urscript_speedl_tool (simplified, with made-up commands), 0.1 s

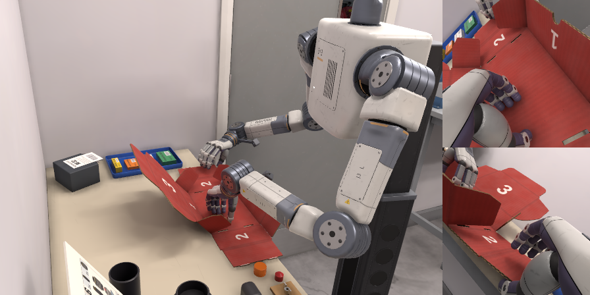R -10 685 1330, -37 75 -54, -42 -66 -62, 48, tips 16 15 125, 21 78 126, 4 78 125, -12 79 122, -28 80 109. L 41 693 1031, -1 100 0, 36 0 -93, 44, tips 15 -19 124, 21 -78 125, 4 -77 125, -12 -78 121, -27 -80 109. Base. Camera 710, 2 41 91, 100 -4 0

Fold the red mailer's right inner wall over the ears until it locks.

right: speedl(in_tool([0.028, 0.115, -0.075, 0.24, 0.36, -0.41]), a=5)
right: rq_move(131)
right: set_thumb([0.000, 0.000, 0.000])
right: set_index([0.000, 0.000, 0.000])
right: set_middle([0.000, 0.000, 0.000])
right: set_ring([0.000, 0.000, 0.000])
right: set_little([0.000, 0.000, 0.000])
left: speedl(in_tool([0.000, 0.000, 0.000, 0.00, 0.00, 0.00]), a=5)
left: rq_move(135)
left: set_thumb([0.000, 0.000, 0.000])
left: set_index([0.000, 0.000, 0.000])
left: set_middle([0.000, 0.000, 0.000])
left: set_ring([0.000, 0.000, 0.000])
left: set_little([0.000, 0.000, 0.000])
set_base([0.000, 0.000, 0.00])
